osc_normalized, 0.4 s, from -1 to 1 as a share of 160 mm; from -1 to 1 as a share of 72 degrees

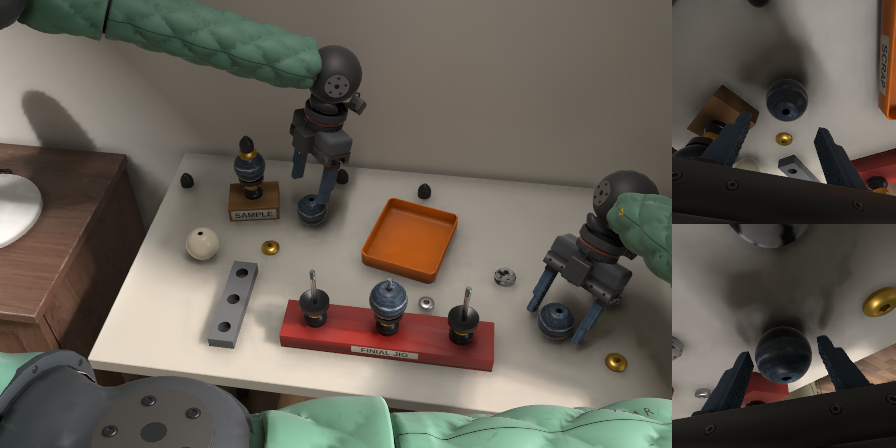R 639 -550 29, -43 26 -87, -52 -85 0, 70. L 776 -116 86, -20 17 -97, -63 -78 0, 70. Base. Camera -78 -430 913, 67 21 -71, 28 -96 -2

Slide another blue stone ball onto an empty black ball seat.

[-0.002, -0.001, -0.018, 0.001, 0.001, 0.007, 0.18, 0.000, 0.000, 0.000, 0.000, 0.000, 0.000, -0.27, 0.000, 0.000, 0.000]
